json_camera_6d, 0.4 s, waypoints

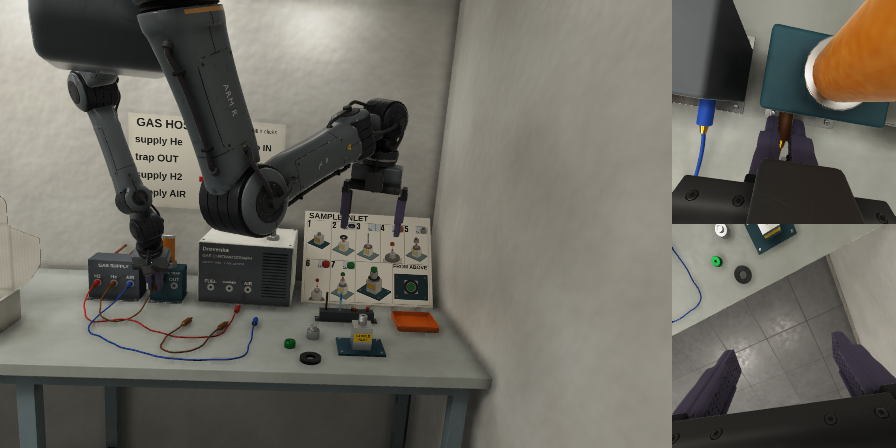R 69 3 962, -10 95 29, 98 15 -16, 94. L -521 174 1405, -11 80 59, 99 6 10, 14. Base. Camera 1373, 8 -97 -21
{"right": {"position": [0.069, 0.003, 0.962], "rotation": [0.197, -0.269, 0.943, 0.975, 0.153, -0.161], "gripper": 0.094}, "left": {"position": [-0.521, 0.174, 1.405], "rotation": [-0.039, -0.600, 0.799, 0.993, 0.063, 0.096], "gripper": 0.014}, "base": [0.000, 0.000, 0.000]}

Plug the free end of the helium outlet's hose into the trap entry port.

{"right": {"position": [0.068, 0.002, 0.964], "rotation": [0.198, -0.272, 0.942, 0.975, 0.154, -0.160], "gripper": 0.094}, "left": {"position": [-0.523, 0.161, 1.427], "rotation": [-0.033, -0.634, 0.772, 0.994, 0.063, 0.094], "gripper": 0.000}, "base": [0.000, 0.000, 0.000]}
